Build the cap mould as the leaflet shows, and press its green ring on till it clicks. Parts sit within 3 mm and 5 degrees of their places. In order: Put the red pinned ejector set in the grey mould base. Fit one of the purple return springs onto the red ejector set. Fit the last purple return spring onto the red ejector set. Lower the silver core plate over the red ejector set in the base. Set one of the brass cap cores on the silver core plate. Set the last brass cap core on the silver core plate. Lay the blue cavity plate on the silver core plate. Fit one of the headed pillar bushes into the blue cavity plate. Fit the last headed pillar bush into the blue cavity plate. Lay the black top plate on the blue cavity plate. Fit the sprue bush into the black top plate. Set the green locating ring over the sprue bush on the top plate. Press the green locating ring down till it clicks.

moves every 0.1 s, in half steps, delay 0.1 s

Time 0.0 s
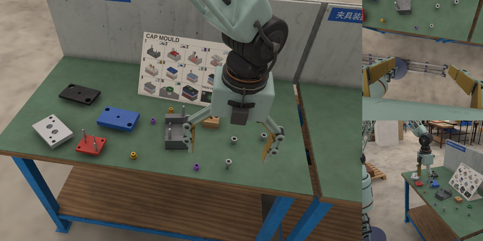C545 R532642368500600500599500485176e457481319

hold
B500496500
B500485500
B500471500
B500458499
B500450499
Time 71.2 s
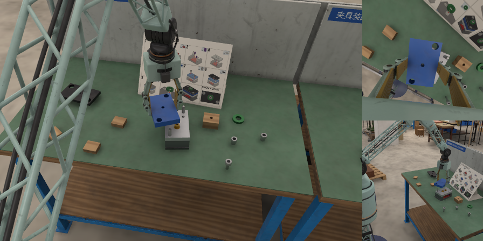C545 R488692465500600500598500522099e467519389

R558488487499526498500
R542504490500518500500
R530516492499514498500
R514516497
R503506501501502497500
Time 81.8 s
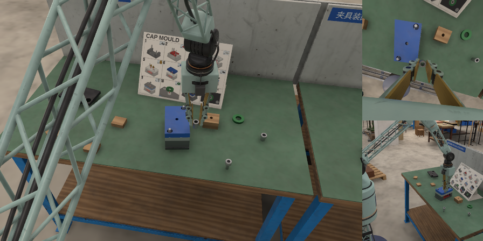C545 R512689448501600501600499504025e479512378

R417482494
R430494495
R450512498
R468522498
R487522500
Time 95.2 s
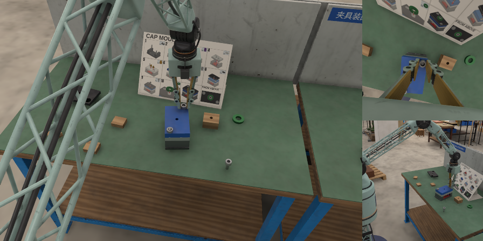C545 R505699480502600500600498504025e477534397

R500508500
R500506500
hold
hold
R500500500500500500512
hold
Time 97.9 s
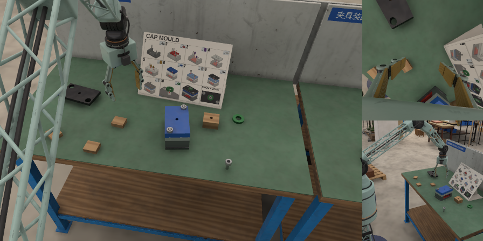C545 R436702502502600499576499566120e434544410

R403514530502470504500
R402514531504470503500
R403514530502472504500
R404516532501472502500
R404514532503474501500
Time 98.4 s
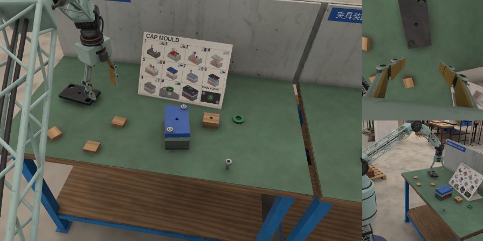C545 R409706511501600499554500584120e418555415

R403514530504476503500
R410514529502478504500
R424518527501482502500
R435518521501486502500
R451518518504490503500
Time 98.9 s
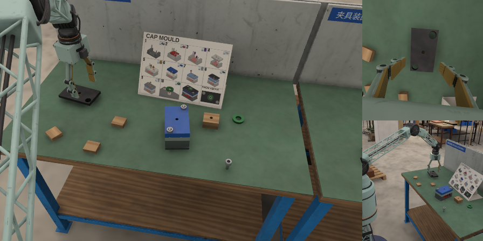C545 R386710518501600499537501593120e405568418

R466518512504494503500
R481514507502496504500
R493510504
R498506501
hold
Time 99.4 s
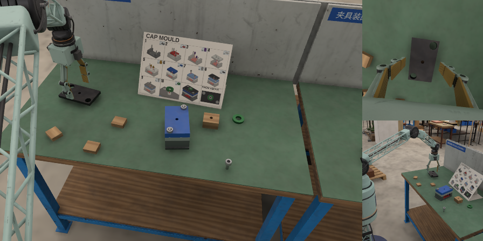C545 R381714520500600499533501594120e402572419

hold
hold
R500510500
R500520500
R500528500
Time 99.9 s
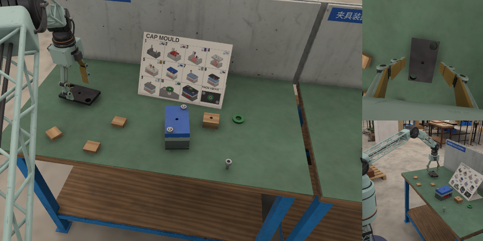C545 R380716520500600500533501594120e402573420

R500524500502500499500
R500516500
R500508500
hold
hold
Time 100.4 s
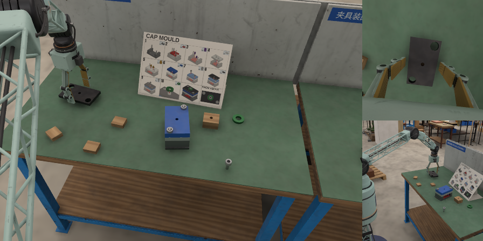C545 R381720520500600500533500594120e402575420

R500500500500500500460
R500500500500500500460
R500500500500500500460
R500500500500500500460
R500500500500500500460
R500500500500500500490
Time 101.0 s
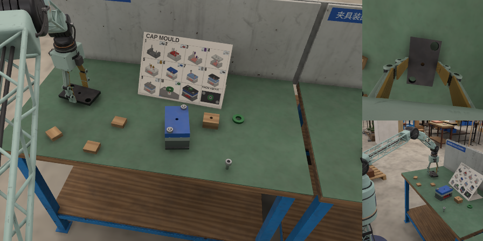C545 R381720520500600500533500594099e402575420

R500500500500500500490
R500500500500500500490
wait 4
R500486500
R504470498
R523452488500506500500
R547444479500512500500
R571454467498516501500
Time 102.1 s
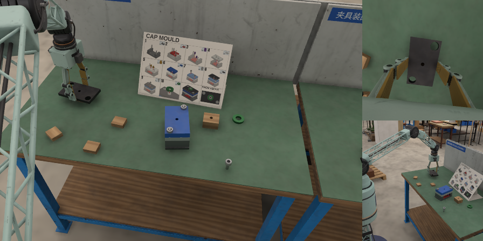C545 R384714518500600501536499593099e405566417

R585466460498520501500
R592478456498524501500
R593478454497524499500
R593480454496526497500
R591480455495528498500
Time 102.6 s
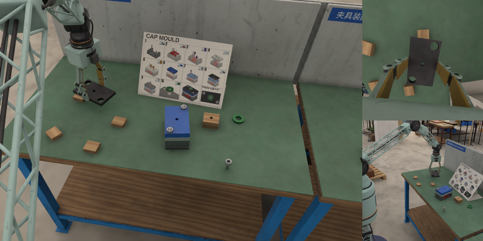C545 R408706507499600502555499584099e420548412

R592480456495528498500
R594480455497530499500
R592480456497530499500
R594480455497530499500
R594480455496530497500
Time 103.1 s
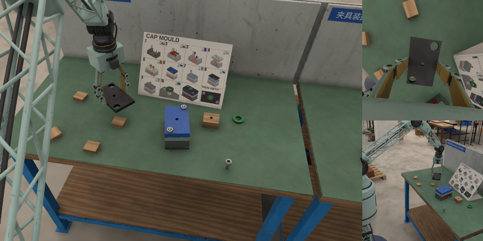C545 R433702494499600502576500564099e436536406

R594480455496532497500
R591480455497530499500
R592482456499530498500
R592480456499530498500
R592480456496528497500
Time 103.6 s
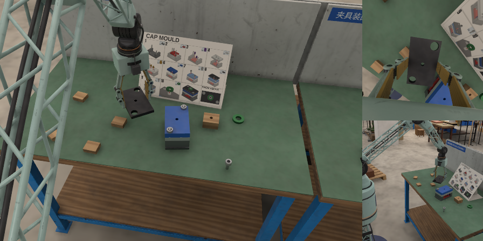C545 R459698482499600502592500539099e451527398

R594480455496526497500
R591482455497526499500
R590482455499524498500
R587482459499522498500
R576486464497518499500
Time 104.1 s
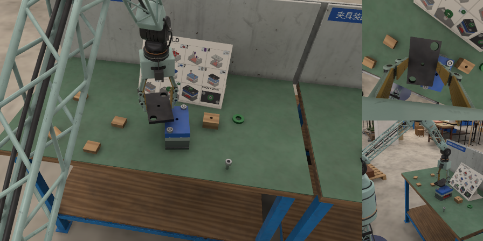C545 R484694470500600502599500515099e467521390

R563494469497512499500
R547502479498510496500
R533508486
R516510492499502498500
R504508498
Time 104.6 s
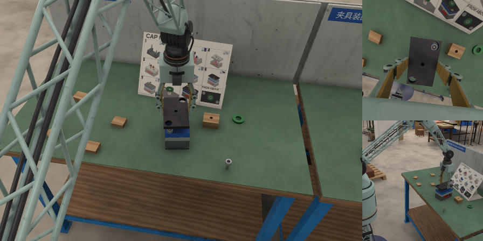C545 R498694463500600501600500505099e474521388

R500502500
hold
hold
hold
R498498501500502500500
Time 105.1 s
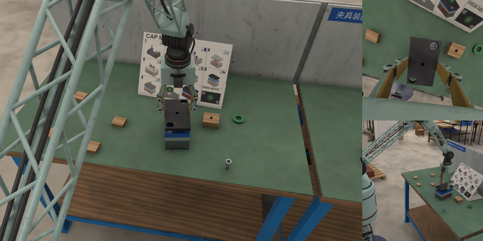C545 R499696463500600500600500505099e474522389

R497500499
R499504498
R499506498
R500508500
R500508500
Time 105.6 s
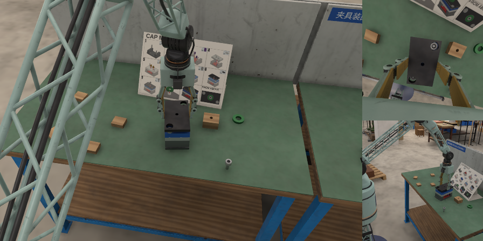C545 R498698463500600500600500504099e474523390

R500508500
R500506500
R500506500
R500504500
hold
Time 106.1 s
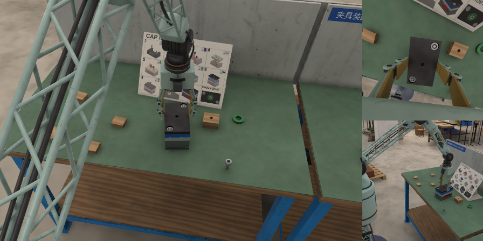C545 R498701463500600500600500504099e475525391

hold
R499498498500500500512
R499500498
R500500500
hold
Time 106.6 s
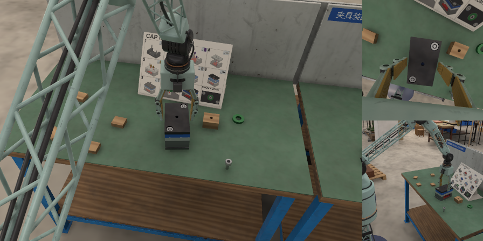C545 R498701463500600500600500504112e475525391

hold
hold
R500486500
R503472496
R518462482
R539466467
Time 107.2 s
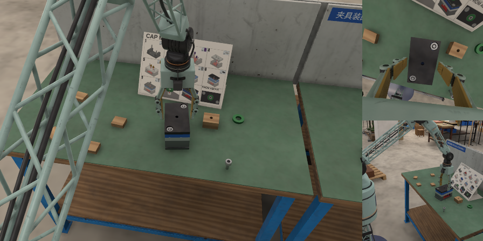C545 R499697462501600500600499504111e475521388

R560480450
R572492438498500501460
R576502433498500501460
R576504433500500500460
R576504433500500500460
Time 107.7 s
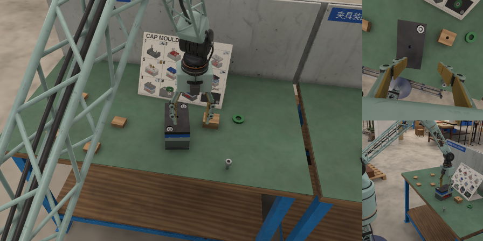C545 R517693447500600501600500504100e487516378

R574504434497500499460
R574504434497500499467
R574504434
R573512435
R567522442
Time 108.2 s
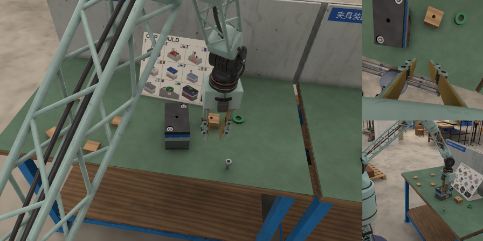C545 R538694428499600502600501504046e502515368

R553534454
R539542465
R522544482
R511538490
R503526496
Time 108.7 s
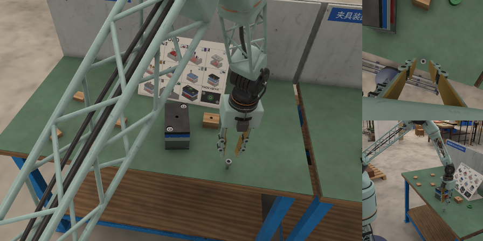C545 R549704419499600501600501504046e511521368

R500514500
hold
hold
hold
R500514500
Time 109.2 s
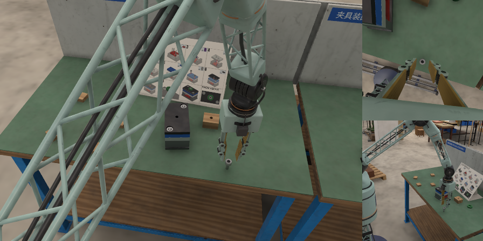C545 R549707418500600500600500504046e512522369

R500528500
R500534500
R499530498499500498500
R499522498
R498514501
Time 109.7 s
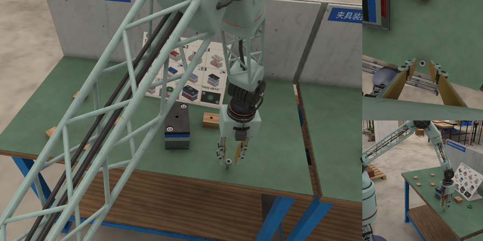C545 R549714418500600500600500504046e514527372

hold
hold
R500500500500500500475
hold
hold
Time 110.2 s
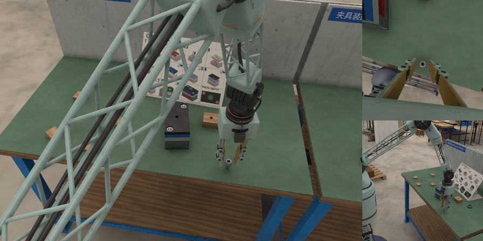C545 R549715418500600500600500504042e514528373

hold
hold
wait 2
R500500500500500500493
R500500500500500500504
hold
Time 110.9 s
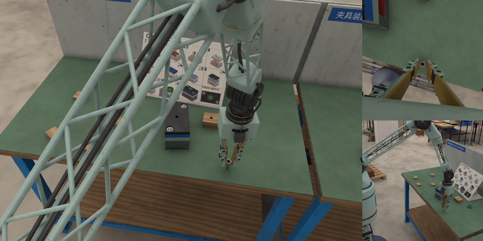C545 R549715418500600500600500504025e514528373

hold
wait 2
R500486500
R499470503
R494448505
R487436513
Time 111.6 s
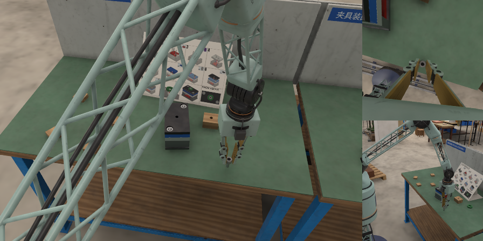C545 R548709419501600500600499504024e511523370

R470430526
R455434540
R443446551
R436456556
R432466561
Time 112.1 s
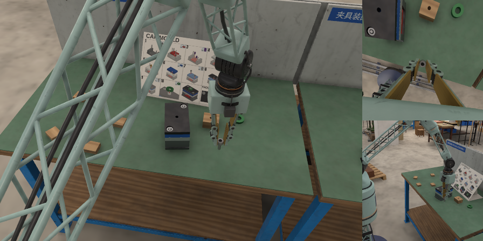C545 R536693430501600499600499504024e497514370

R430470562
R430470562
R432468561
R431470559
R432470561
